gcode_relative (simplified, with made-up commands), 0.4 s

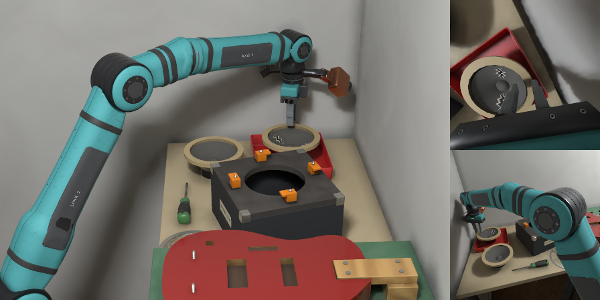R 953 28 860, 0 0 -100, 78 63 0, 28. Base. Camera -357 -1456 1814, 52 72 -47, 81 -59 -2

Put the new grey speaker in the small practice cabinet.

G91 G1 X-94.6 Y34.1 Z20.6
